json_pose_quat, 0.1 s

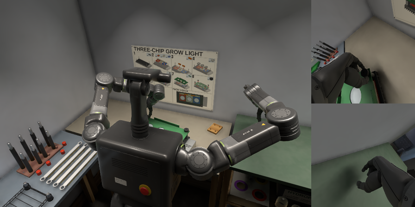R 597 -453 152, 0 0 -100, 48 -88 0, 20, tips 15 22 124, 15 72 126, 6 43 74, -10 40 66, -21 39 60. L 500 219 101, 0 0 -100, 4 -100 0, 15, tips 14 -26 124, 15 -68 125, 6 -44 74, -10 -41 66, -21 -39 59. Base. Camera -460 -323 896, 76 37 -54, 39 -92 -7
{"right": {"position": [0.597, -0.453, 0.152], "rotation": [0.002, -0.969, -0.245, 0.001], "gripper": 0.020, "thumb": [0.015, 0.022, 0.124], "index": [0.015, 0.072, 0.126], "middle": [0.006, 0.043, 0.074], "ring": [-0.010, 0.040, 0.066], "little": [-0.021, 0.039, 0.060]}, "left": {"position": [0.500, 0.219, 0.101], "rotation": [0.002, 1.000, 0.022, -0.002], "gripper": 0.015, "thumb": [0.014, -0.026, 0.124], "index": [0.015, -0.068, 0.125], "middle": [0.006, -0.044, 0.074], "ring": [-0.010, -0.041, 0.066], "little": [-0.021, -0.039, 0.059]}, "base": [0.000, 0.000, 0.000]}

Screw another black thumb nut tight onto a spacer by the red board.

{"right": {"thumb": [0.014, 0.022, 0.124], "index": [0.015, 0.071, 0.126], "ring": [-0.010, 0.040, 0.065]}, "left": {"position": [0.500, 0.220, 0.101], "rotation": [0.003, 0.998, 0.067, -0.002], "gripper": 0.014, "thumb": [0.015, -0.024, 0.124], "index": [0.015, -0.063, 0.125], "middle": [0.006, -0.043, 0.074], "ring": [-0.010, -0.041, 0.065]}}
